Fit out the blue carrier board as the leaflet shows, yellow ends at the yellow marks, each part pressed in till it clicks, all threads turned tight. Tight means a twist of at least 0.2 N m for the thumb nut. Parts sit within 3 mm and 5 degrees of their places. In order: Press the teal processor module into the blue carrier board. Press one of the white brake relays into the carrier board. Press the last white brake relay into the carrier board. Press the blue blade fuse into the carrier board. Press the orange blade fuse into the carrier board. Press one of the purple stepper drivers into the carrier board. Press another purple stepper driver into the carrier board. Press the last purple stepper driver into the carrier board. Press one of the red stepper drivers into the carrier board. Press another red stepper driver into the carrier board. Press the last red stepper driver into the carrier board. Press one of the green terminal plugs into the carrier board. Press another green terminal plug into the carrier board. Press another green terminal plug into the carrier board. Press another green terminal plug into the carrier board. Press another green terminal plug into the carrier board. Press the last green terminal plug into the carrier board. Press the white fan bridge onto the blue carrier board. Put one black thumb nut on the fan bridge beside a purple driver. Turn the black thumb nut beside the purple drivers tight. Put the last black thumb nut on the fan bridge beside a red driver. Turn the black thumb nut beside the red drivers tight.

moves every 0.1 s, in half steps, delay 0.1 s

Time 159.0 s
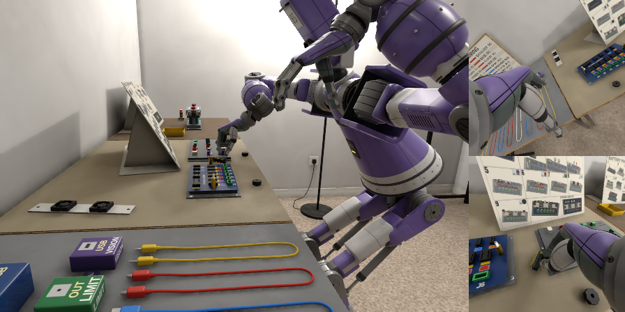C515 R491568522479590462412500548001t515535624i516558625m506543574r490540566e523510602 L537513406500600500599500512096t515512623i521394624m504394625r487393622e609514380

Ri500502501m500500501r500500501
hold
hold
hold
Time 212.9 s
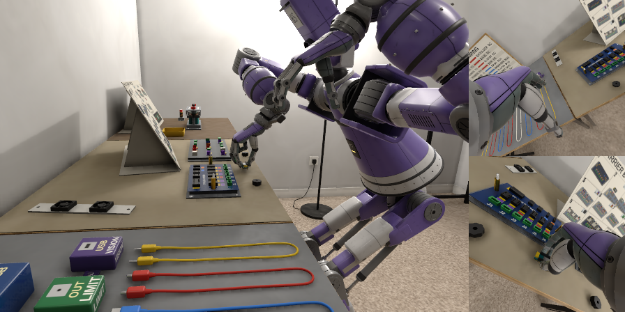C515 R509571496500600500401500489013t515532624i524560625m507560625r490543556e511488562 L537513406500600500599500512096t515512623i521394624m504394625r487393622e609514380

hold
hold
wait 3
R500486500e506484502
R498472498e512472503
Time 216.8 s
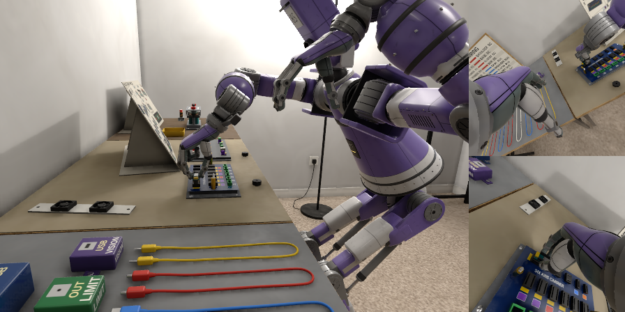C515 R474566451500600500401500488013t516531624i524560625m506560625r490543556e510507529 L537513406500600500599500512096t515512623i521394624m504394625r487393622e609514380

hold
hold
R500504500t502520493i498490497m500491496
R500508500t502526490i498487495m499488494e498514500
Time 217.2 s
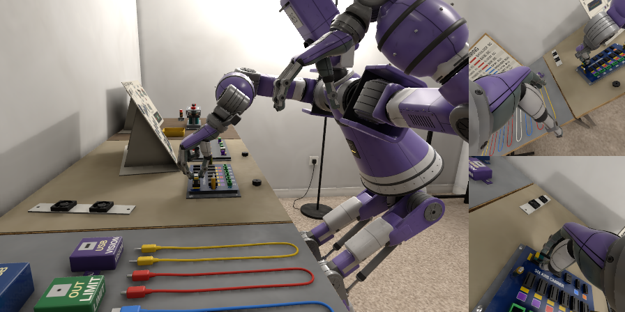C515 R474566451500600500401500488013t515531625i524559625m506560625r490543556e510507529 L537513406500600500599500512096t515512623i521394624m504394625r487393622e609514380

R500510500t503527489e498518504
R500512500t503528489i498485494m499486494e498522502
R500512500e498522502
R500514502e498520504
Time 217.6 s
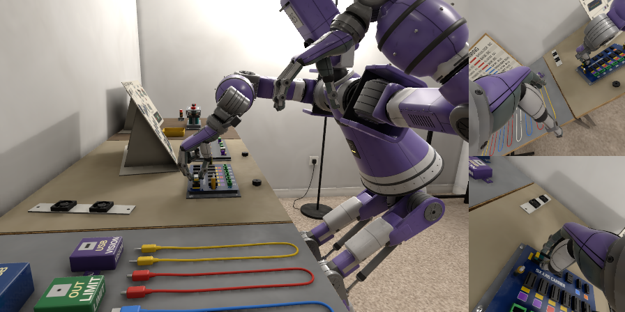C515 R474567451500600500401500488012t515532624i524559625m505559625r490543556e510510529 L537513406500600500599500512096t515512623i521394624m504394625r487393622e609514380

R500518502e498522502
R500522502e498526500
R500526502e498528500
R500528502e500526502
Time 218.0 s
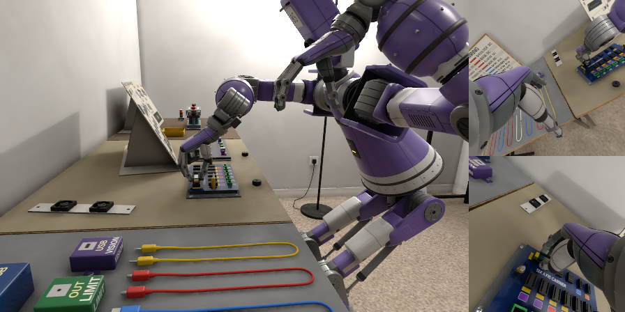C515 R474567451500600499401500488012t515532624i525559625m506559625r490543556e509513529 L537513406500600500599500512096t515512623i521394624m504394625r487393622e609514380

R500528504e500526502
R500530504e500528502
hold
hold
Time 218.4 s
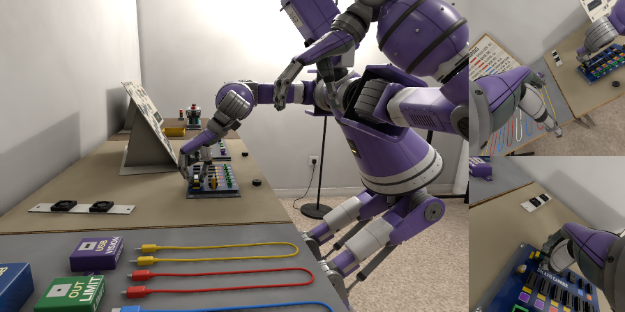C515 R474569451499600499401499488012t515531625i525558625m506558624r490543556e509517530 L537513406500600500599500512096t515512623i521394624m504394625r487393622e610514380

hold
R502514502
R502506500
R502500500
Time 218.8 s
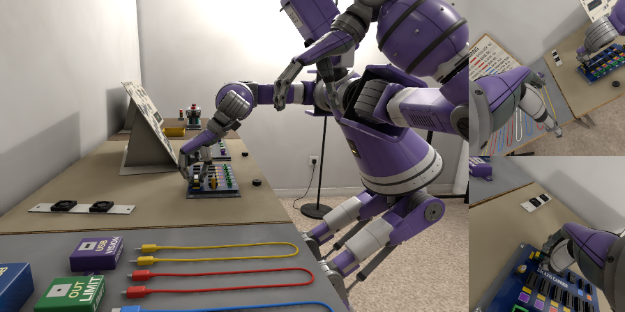C515 R474569451499600500401499488013t515530625i525558625m506558624r490543556e509517530 L537513406500600500599500512096t515512623i521394624m504394625r487393622e609514380

R502496500t503530488
R502496500
hold
Rm499486493
hold
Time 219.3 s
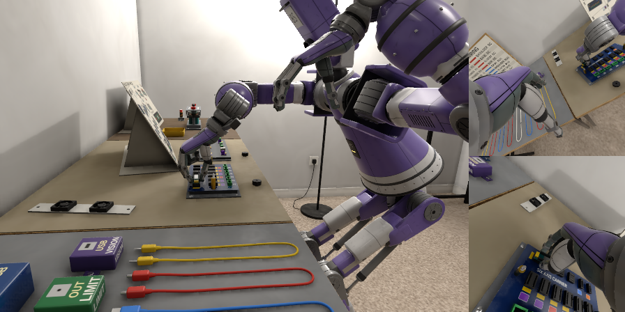C515 R474568451500600500401500488013t515531625i525559625m505559625r490543556e509517529 L537513406500600500599500512096t515512623i521394624m504394625r487393622e609514380

hold
R500498500
R500496500
R500494500
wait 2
R500490502t503527490i496486495
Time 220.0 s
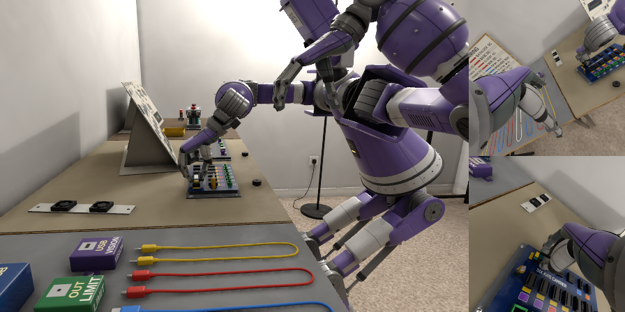C515 R474568451500600500401500488013t515531625i525558625m505559625r490543556e509516529 L537513406500600500599500512096t515512623i521394624m504394625r487393622e609514380

R500484502t502525491i496488496m501487494
R500482500t502523492m501488494
R502486500t502522492i497489496
Rt501521493i498489496m500489494
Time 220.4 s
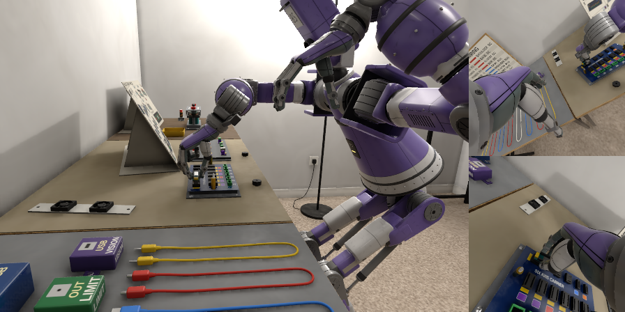C515 R474565451500600500401500488013t515531625i524559626m506559625r490543556e509515530 L537513406500600500599500512096t515512623i521394624m504394625r487393622e609514380

Rt501520493
Rt501520494i499490496m499490495
Rt501519494
hold
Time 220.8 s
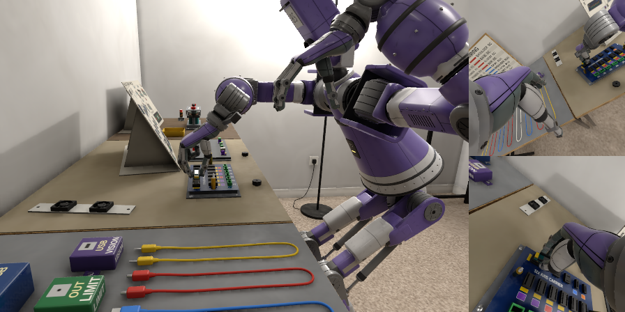C515 R474564451500600500401500488013t515530625i524558625m507559625r490543556e509514530 L537513406500600500599500512096t515512623i521394624m504394625r487393622e609514380

Ri498492498
hold
hold
R498504500492502498500i498491497
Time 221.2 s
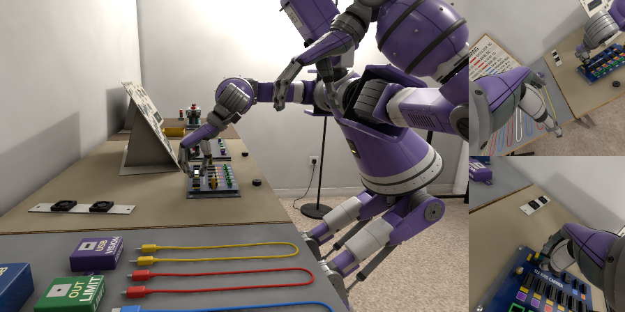C515 R474565451500600500401500488013t515530625i524558626m506559625r490543556e509515530 L537513406500600500599500512096t515512623i521394624m504394625r487393622e609514380

R498506502484504497500
R498508504482506495500
R500506502484504495500
R500504500
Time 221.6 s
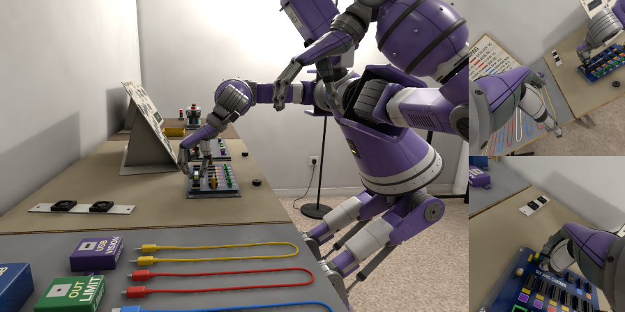C515 R474566451502600491400501491013t515530625i523558626m506559625r490543556e508517533 L537513406500600500599500512096t515512623i521394624m504394625r487393622e609514380

R500502500
hold
hold
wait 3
R500500500508506500500
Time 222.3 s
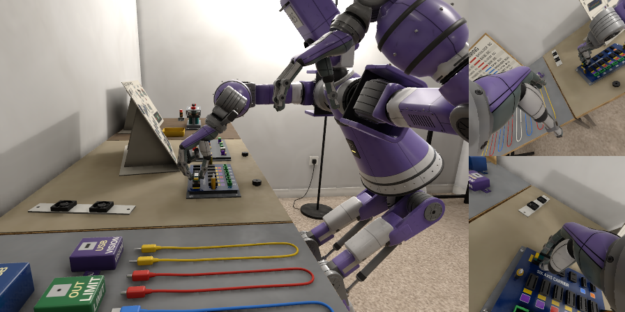C515 R474566451503599488400502491013t515530625i523558626m506559625r490543556e508518535 L537513406500600500599500512096t515512623i521394624m504394625r487393622e609514380

R500498498514512503500
R502498496
R502500500504504500500
R500500502
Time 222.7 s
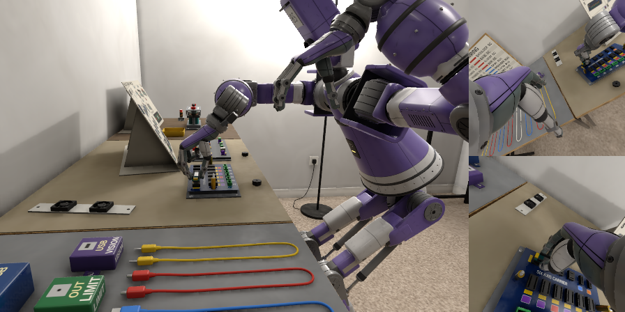C515 R474566451502600493400501496013t515530625i523558626m506559625r490543556e509516530 L537513406500600500599500512096t515512623i521394624m504394625r487393622e609514380

hold
hold
hold
R498500500
hold
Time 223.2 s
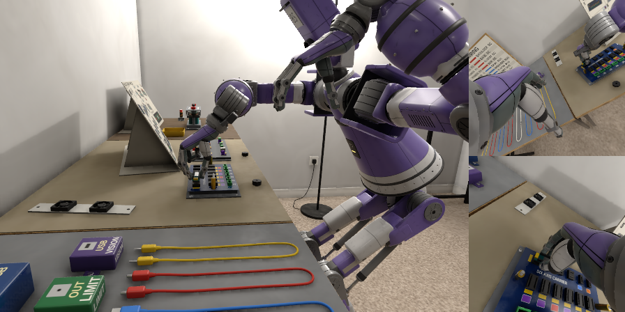C515 R474566451502600494400502497013t515530625i523558626m506559625r490543556e509516530 L537513406500600500599500512096t515512623i521394624m504394625r487393622e609514380

hold
hold
R502500500
hold
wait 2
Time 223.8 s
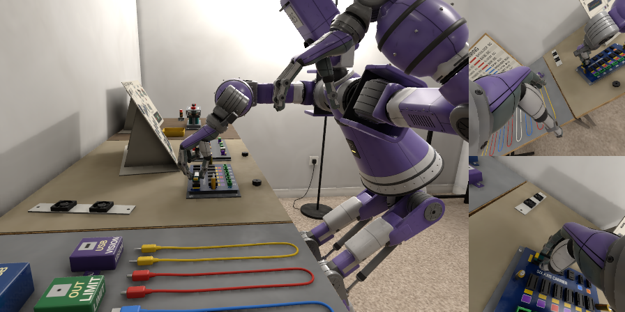C515 R474566451502600494400502497013t515530625i523558626m506559625r490543556e509516530 L537513406500600500599500512096t515512623i521394624m504394625r487393622e609514380

R500504500t502526491i498488495m499486493
R500508500t503529489i498487494m499485492
R500510500t503530489i498486495m499484492
R500510500i498487495
R502512500
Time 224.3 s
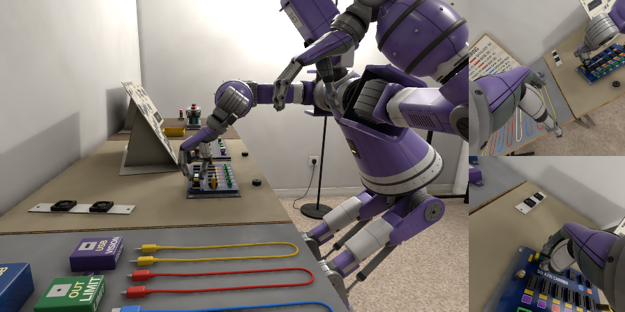C515 R474567451502600494400502497013t514530625i524558625m506559625r490543556e509517530 L537513406500600500599500512096t515512623i521394624m504394625r487393622e609514380

R502514502
R500516502
R500518502
R502522502
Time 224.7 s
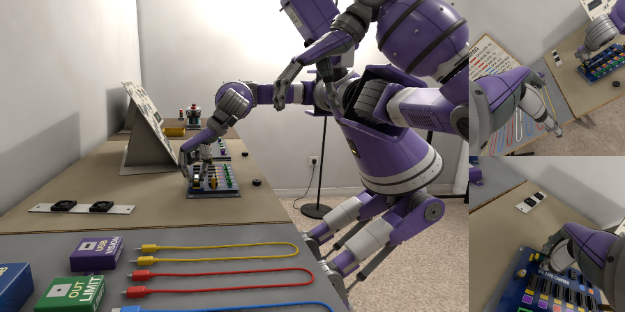C515 R474568451501600493400501497012t514530625i524557625m505558624r490543556e509517530 L537513406500600500599500512096t515512623i521394624m504394625r487393622e609514380

R502526502
R502528502t505532487i497487494m500488495
R504530502
hold
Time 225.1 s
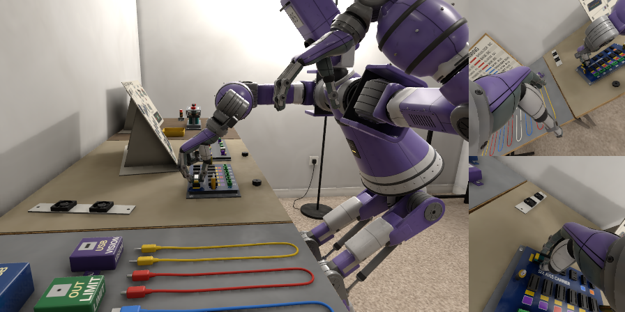C515 R474568451501600493400500497013t514529625i524556625m505557623r490543556e509518530 L537513406500600500599500512096t515512623i521394624m504394625r487393622e609514380

hold
R504528502
hold
R504526502
R504516502
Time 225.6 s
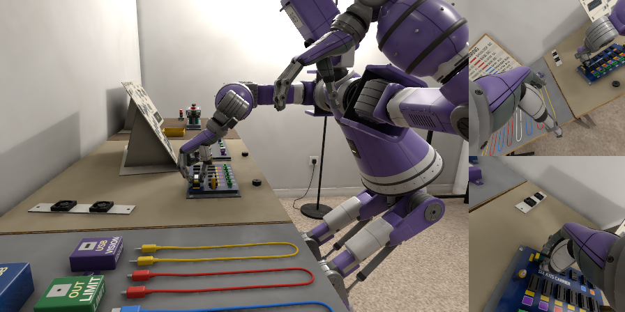C515 R474569451500600494400500497012t514529625i524556624m505557621r490543556e509518530 L537513406500600500599500512096t515512623i521394624m504394625r487393622e609514380

R504508500
R504502500
R502498500500500498500
R502498500t504531488m500486495
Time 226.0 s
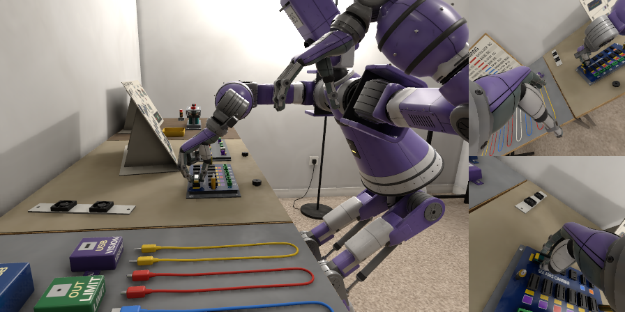C515 R474568451501600494400501497013t514530625i524557625m505558624r490543556e509517530 L537513406500600500599500512096t515512623i521394624m504394625r487393622e609514380

hold
Rm500485493
hold
R500500500t504529489i497487495
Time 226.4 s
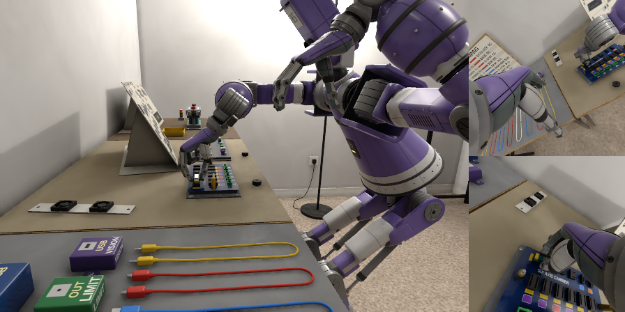C515 R474568451502600494400502497012t514530625i524557625m506559625r490543556e509517530 L537513406500600500599500512096t515512623i521394624m504394625r487393622e609514380

R500496500t504526491i497488496m499487494
R500490500t503524492i497489497
R500486500t503523493i497490497
R500488500t503522493m498488494
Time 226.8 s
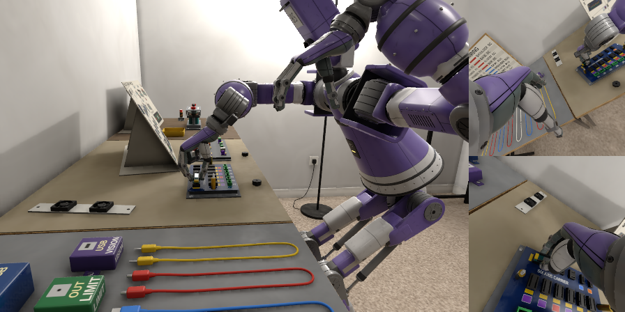C515 R474567451502600494400502497013t514530625i524557625m507558625r490543556e509516530 L537513406500600500599500512096t515512623i521394624m504394625r487393622e609514380

R498492500t503522493i498491496
hold
Rt502521494m500489495
hold
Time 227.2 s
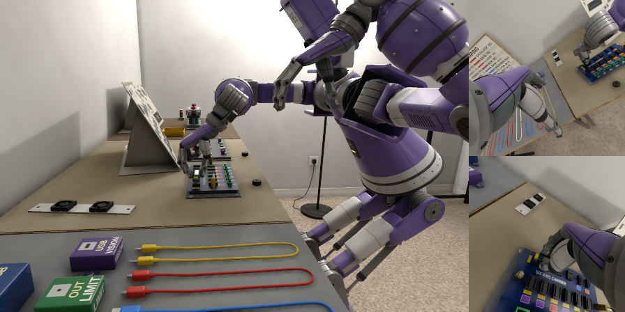C515 R474565451502600494400502497013t515529625i524557625m505558624r490543556e509515530 L537513406500600500599500512096t515512623i521394624m504394625r487393622e609514380

hold
Ri499492497m500490495
hold
Rt501521494
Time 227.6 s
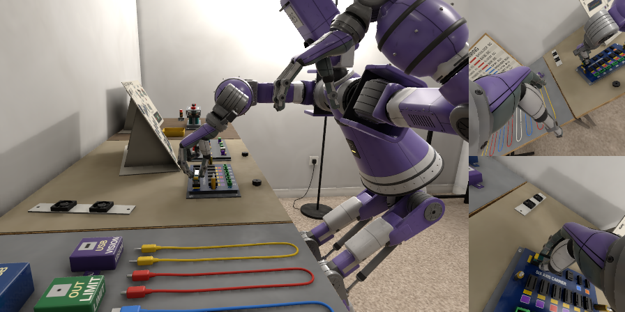C515 R474565451502600494400502497013t515529625i524557625m506557624r490543556e509515530 L537513406500600500599500512096t515512623i521394624m504394625r487393622e609514380

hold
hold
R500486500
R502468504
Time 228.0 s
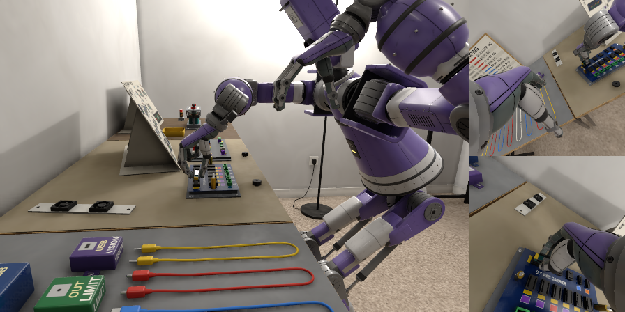C515 R474565451502600494400502497013t514529625i524557625m506557624r490543556e509515530 L537513406500600500599500512096t515512623i521394624m504394625r487393622e609514380

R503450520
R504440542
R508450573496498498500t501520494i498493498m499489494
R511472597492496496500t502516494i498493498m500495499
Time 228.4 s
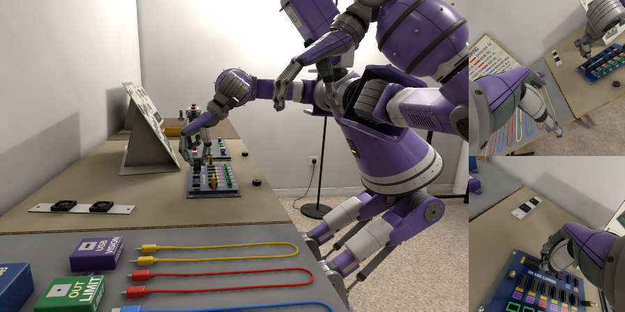C515 R474555455502600494400501497004t514535624i524555624m506554623r490543556e508510535 L537513406500600500599500512096t515512623i521394624m504394625r487393622e609514380

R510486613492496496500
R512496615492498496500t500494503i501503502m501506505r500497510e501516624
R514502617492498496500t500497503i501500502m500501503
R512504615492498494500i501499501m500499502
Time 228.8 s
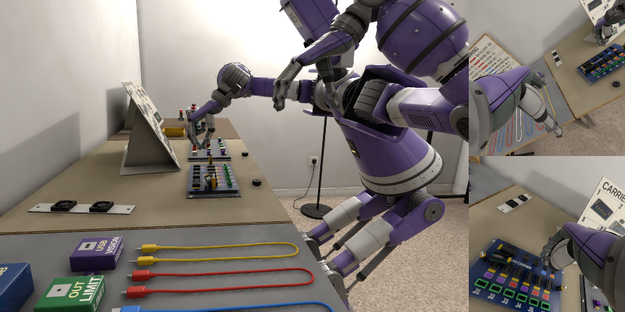C515 R477551480504599487400503494000t515541623i523553625m506553624r490541560e507512567 L537513406500600500599500512096t515512623i521394624m504394625r487393622e609514380

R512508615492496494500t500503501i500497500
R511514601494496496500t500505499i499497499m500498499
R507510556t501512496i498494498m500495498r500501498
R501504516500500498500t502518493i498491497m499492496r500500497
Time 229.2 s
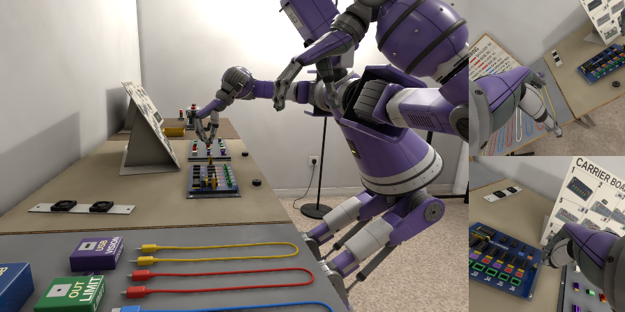C515 R480553501507598482400505492000t515541625i524551626m506551625r490540566e513515586 L537513406500600500599500512096t515512623i521394624m504394625r487393622e609514380

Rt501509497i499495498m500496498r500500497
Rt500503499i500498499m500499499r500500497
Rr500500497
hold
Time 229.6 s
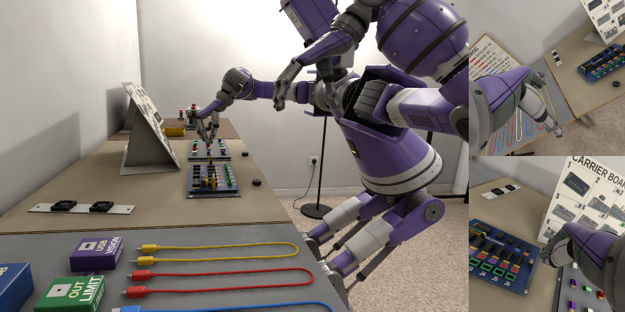C515 R480553503507598482401506492000t515543624i524550625m506551625r490540562e514515588 L537513406500600500599500512096t515512623i521394624m504394625r487393622e609514380

R500500500t501502499i500501500m500497499
Rt500490502i502513503m499494494
Rt500474504i498533504m498487475r500500501
Rt498457501i495543501m499489460r500500504
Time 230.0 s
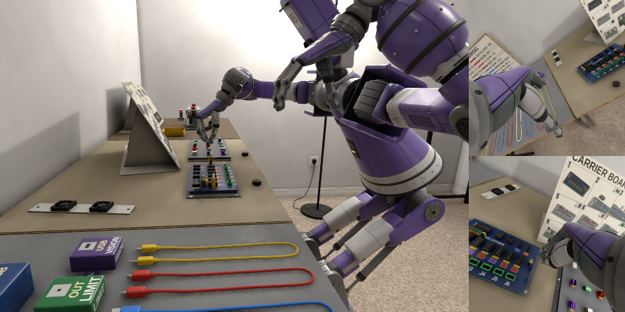C515 R480553503507598482401506492000t516541624i525553626m506550624r490540560e514515588 L537513406500600500599500512096t515512623i521394624m504394625r487393622e609514380

Rt501464499i491540496m501499459r500500505
Rt501471496i493524495m501504476r500500505
Rt501482496i495514496m501503491
Rm500502496r500500501
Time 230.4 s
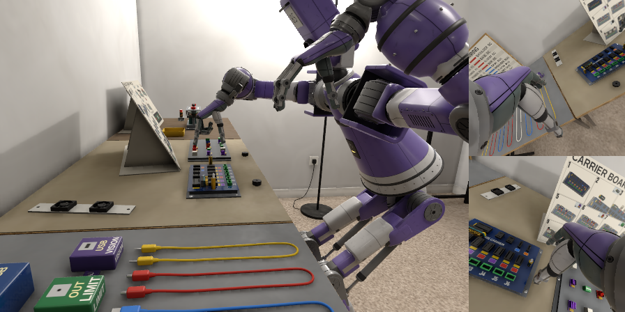C515 R480553503507598482401506492056t515499626i518598626m506542578r490540565e514515588 L537513406500600500599500512096t515512623i521394624m504394625r487393622e609514380

hold
hold
hold
R501500488t500509501i500495501
